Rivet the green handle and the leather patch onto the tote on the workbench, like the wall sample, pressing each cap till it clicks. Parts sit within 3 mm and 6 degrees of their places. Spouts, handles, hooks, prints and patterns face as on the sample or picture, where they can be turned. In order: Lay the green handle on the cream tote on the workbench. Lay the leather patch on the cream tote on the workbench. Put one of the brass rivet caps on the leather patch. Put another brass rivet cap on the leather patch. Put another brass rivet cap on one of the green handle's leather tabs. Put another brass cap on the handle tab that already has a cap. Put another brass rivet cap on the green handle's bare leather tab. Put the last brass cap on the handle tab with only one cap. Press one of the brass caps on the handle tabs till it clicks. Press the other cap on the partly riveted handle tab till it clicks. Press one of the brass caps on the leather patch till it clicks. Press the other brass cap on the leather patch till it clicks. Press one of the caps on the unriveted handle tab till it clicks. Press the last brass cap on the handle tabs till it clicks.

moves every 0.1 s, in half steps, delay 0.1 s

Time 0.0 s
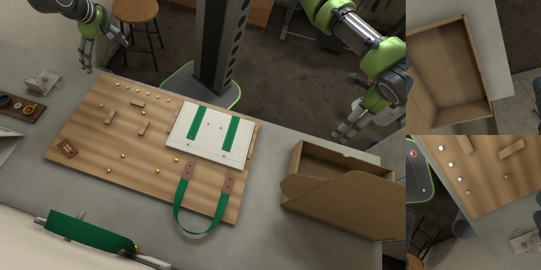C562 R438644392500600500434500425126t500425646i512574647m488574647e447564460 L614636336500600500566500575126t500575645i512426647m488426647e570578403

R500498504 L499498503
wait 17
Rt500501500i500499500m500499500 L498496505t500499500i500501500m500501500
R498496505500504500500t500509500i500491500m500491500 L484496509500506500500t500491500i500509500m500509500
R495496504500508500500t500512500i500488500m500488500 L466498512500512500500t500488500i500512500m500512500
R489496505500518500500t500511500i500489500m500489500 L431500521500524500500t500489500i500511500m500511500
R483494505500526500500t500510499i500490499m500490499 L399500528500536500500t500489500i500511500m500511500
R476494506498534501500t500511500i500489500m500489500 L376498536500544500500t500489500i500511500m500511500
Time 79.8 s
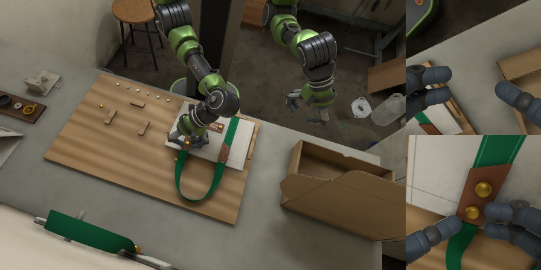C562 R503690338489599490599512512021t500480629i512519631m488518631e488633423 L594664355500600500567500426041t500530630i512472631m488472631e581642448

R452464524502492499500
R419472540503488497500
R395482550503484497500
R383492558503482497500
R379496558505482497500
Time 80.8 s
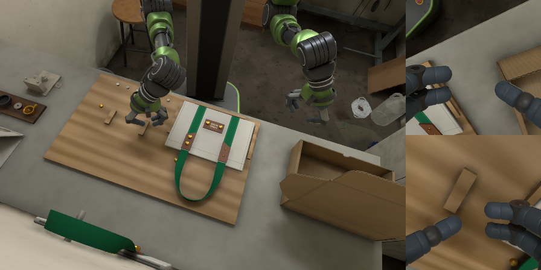C562 R467684355496600494595506531021t500480629i512519631m488518631e472641448 L594664355500600500567500426041t500530630i512472631m488472631e581642448

R378498560504482499500
R378498560504482499500
R378500560504482499500
R381502557504482499500
R386508554504482499500
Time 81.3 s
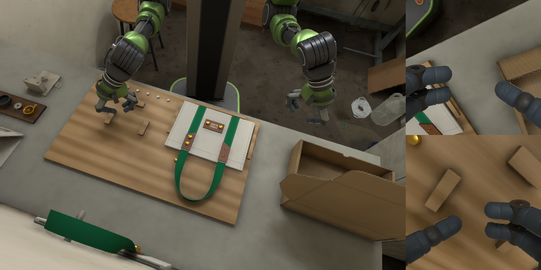C562 R441684367499600497590502544021t500480629i512519631m488518631e471642461 L594664355500600500567500426041t500530630i512472631m488472631e581642448

R406514547504486499500
R435522532502490501500
R466522520
R485514508
hold
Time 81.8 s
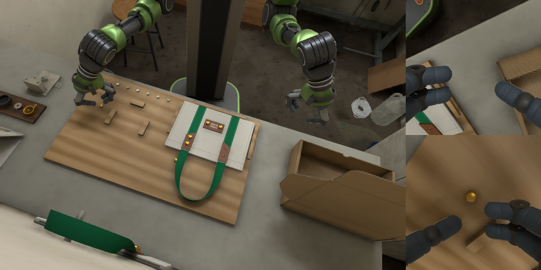C562 R423687376500600500585500552021t500480629i512519631m488518631e473642464 L594664355500600500567500426041t500530630i512472631m488472631e581642448

hold
hold
R501514502
R501528504
R501538504
R501536502
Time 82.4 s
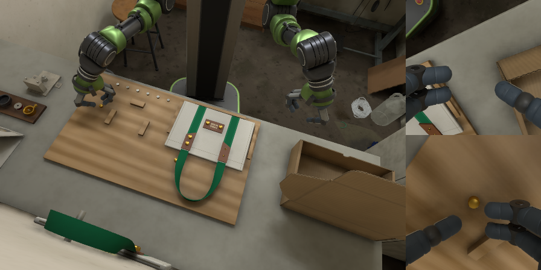C562 R423690376500600500585500553021t500480629i512519631m488518631e473642464 L594664355500600500567500426041t500530630i512472631m488472631e581642448

R501526502
hold
hold
hold
hold
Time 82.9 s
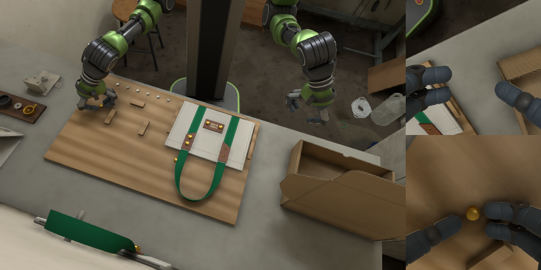C562 R423695376500600500585500552021t500480629i512519631m488518631e473642465 L594664355500600500567500426041t500530630i512472631m488472631e581642448

Rt500505500i500495500m500495500
hold
Rt500505500i500495500m500495500
Rt500505500i500495500m500495500
Rt500505500i500495500m500495500
Rt500505500i500495500m500495500
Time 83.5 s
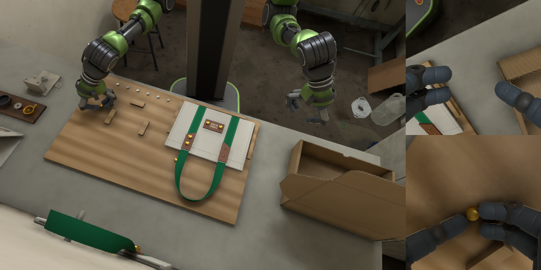C562 R423695376500600500585500553009t500487629i512513631m488512631e473642465 L594664355500600500567500426041t500530630i512472631m488472631e581642448

Rt500505500i500495500m500495500
Rt500499500i500500499m500495500
Rt500501499i500498499m500500499
Rt500503498i500497498m500500499
Rt500506497i500495498m500499499
Rt500506496i500494497m500498498
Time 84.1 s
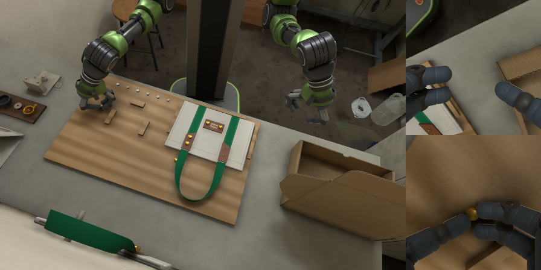C562 R423695376500600500585500553003t500489630i512511631m488507630e473642465 L594664355500600500567500426041t500530630i512472631m488472631e581642448

Rt500505497
Rt500504498m500498499
Ri500493496
hold
hold
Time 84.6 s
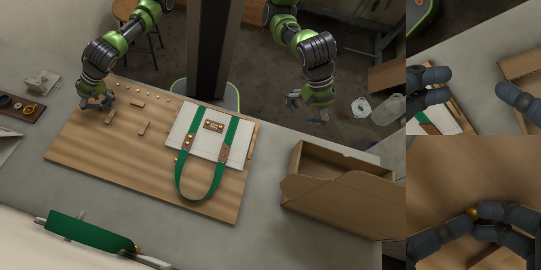C562 R423695376500600500585500553000t500491628i512512632m488505628e473642465 L594664355500600500567500426041t500530630i512472631m488472631e581642448

R499486502
R504468499
R523448492
R550436483500502500500
R586448472500504500500
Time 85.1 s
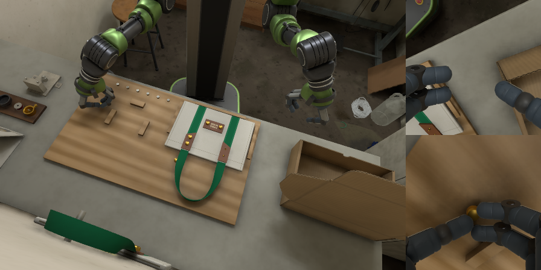C562 R424691376500600500585500552000t500491628i512512632m488504628e473642464 L594664355500600500567500426041t500530630i512472631m488472631e581642448

R614468460501508498500
R630486454501508498500
R635494452501510498500
R635498452500510500500
R637500452500510500500t500503499i500492495
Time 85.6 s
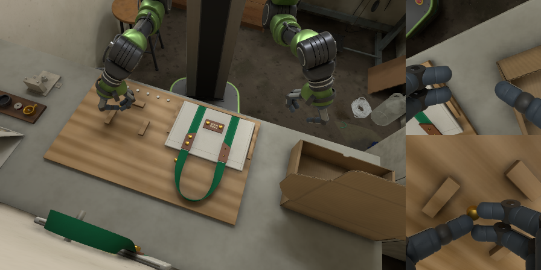C562 R446684367500600500587500548000t500491628i512512632m488504628e471642461 L594664355500600500567500426041t500530630i512472631m488472631e581642448

R638500450501508498500
R638498450501508498500
R638498450501508498500
R637498452501510498500
R637500452501510498500
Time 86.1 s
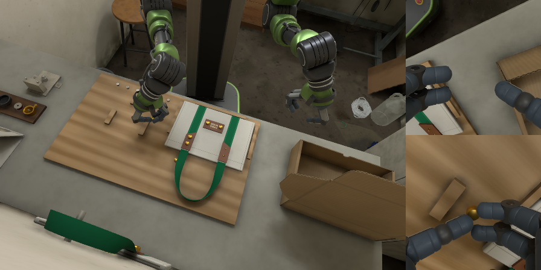C562 R475684357499600500590501543000t500491629i512512632m488504628e473641448 L594664355500600500567500426041t500530630i512472631m488472631e581642448

R637500452501510498500
R635500452500508500500
R635498452500508500500
R635498452500508500500
R637498452499510498500
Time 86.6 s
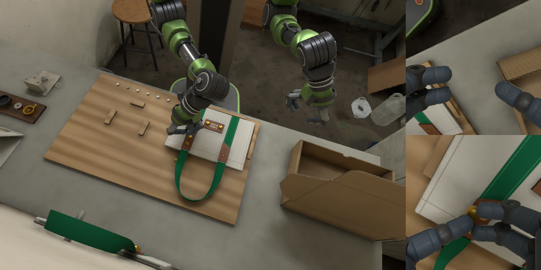C562 R504685346499600500593501536000t500491629i512512632m488504628e484636430 L594664355500600500567500426041t500530630i512472631m488472631e581642448

R633498453499510498500
R626498455499508498500
R601498465501506498500
R573498476501504498500
R539498488
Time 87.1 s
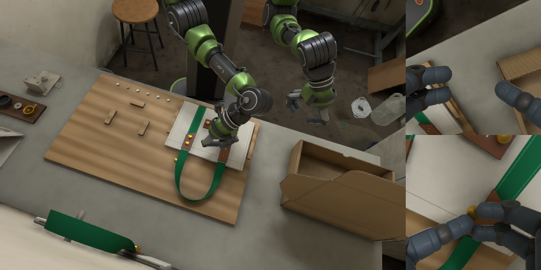C562 R531685336499600500595501530000t500491629i512512632m488504628e501624414 L594664355500600500567500426041t500530630i512472631m488472631e581642448

hold
Rt500503499i500491494
hold
hold
hold
